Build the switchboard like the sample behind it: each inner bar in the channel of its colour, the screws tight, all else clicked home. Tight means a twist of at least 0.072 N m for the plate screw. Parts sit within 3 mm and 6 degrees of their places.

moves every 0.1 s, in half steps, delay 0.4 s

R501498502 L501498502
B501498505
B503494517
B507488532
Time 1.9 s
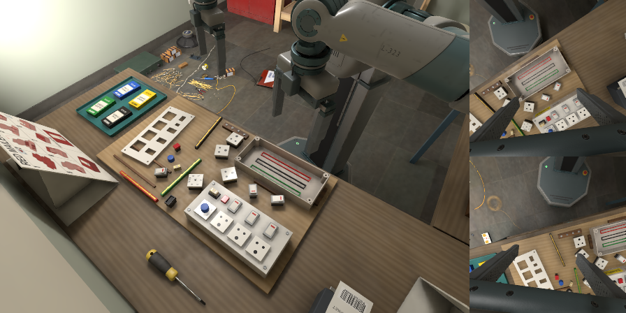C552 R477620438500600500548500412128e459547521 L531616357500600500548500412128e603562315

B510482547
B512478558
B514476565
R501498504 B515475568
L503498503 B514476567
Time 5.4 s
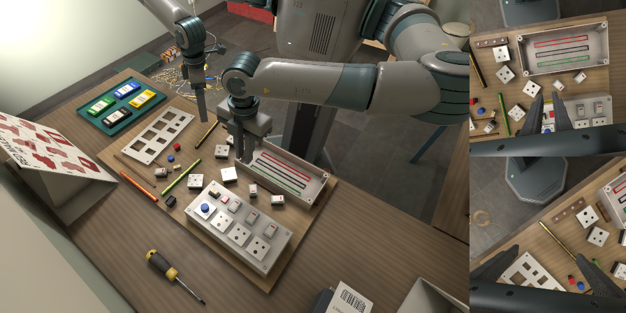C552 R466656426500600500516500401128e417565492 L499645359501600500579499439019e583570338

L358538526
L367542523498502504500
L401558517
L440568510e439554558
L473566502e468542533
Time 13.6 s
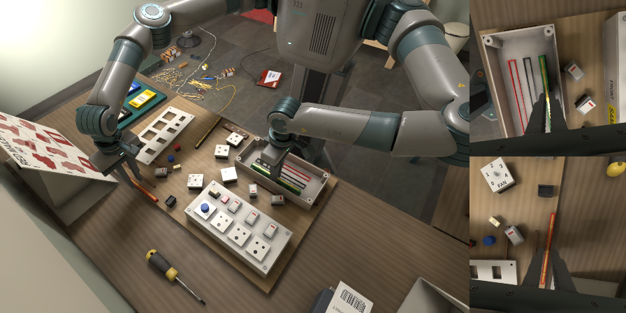C552 R415674359500600500439500421020e438589440 L526676363500600500439500421008e603590331

L501506502
hold
hold
hold
L501504502
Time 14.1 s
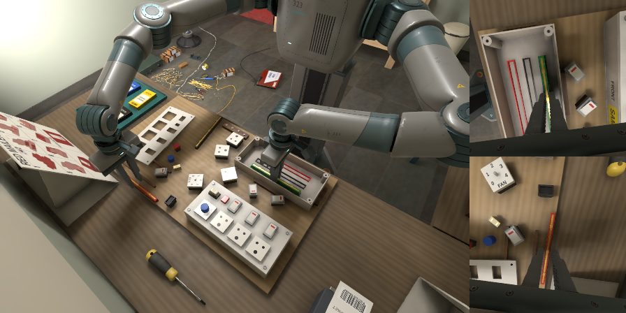C552 R415674359500600500439500421020e438589440 L526677363500600500439500421008e602590331

R501500502 L501508502
R503508503 L501514502
R505518503 L503520500
R504522502 L503526500
R501522502 L503532500
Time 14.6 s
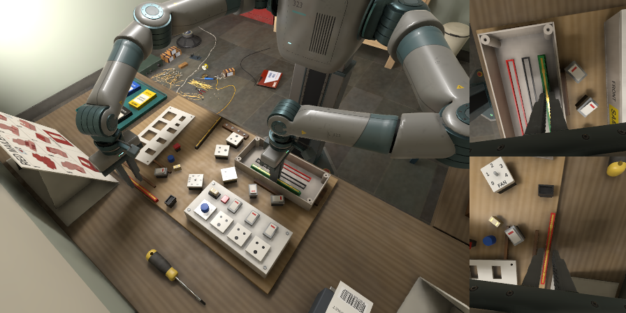C552 R415674359500600500439500421020e438589440 L526678363500600500439500421008e603591331

R500518500 L503534500500500500500
R500514500 L503532500
L503524500
R500504500 L503514500
L503508500
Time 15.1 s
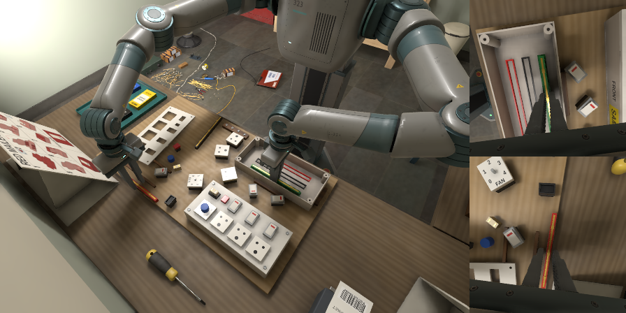C552 R416677360500600500439500421020e439591439 L526678363500600500439500421008e603591331

R500500500500500500480 L503502500e497496500
R501496502 L503500500
hold
hold
hold
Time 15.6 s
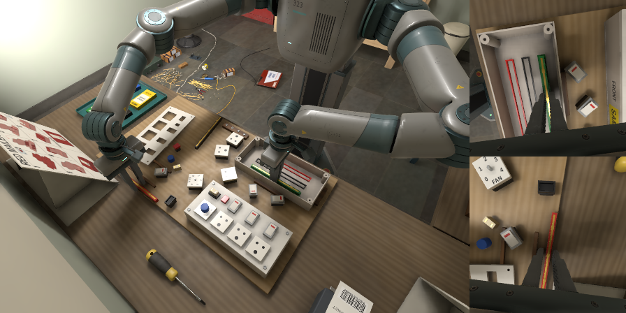C552 R416679360500600500439500421020e439592439 L526678363500600500439500421008e603592331

hold
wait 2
L503500500500500500510
L503500500500500500506
hold
hold
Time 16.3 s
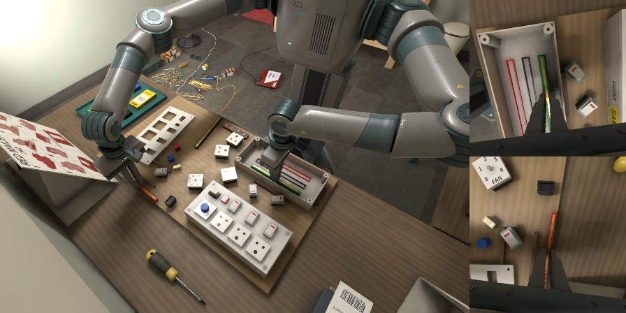C552 R416679360500600500439500421008e439592440 L526678363500600500439500421008e603591331

L500488503
L500466503
L496438495500494500500
L487408482500482500500
L469402453500458500500
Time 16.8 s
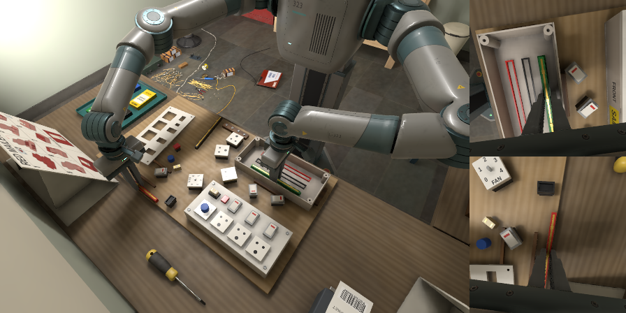C552 R416679359500600500439500421008e439592440 L527678363500600500439500421014e603591331

L446416417500424500500e474454507
L428442387500398500500e457468508
L418462370500384500500e443482510
L418476370500384500500e431496512
L426484379499392498500e428502515
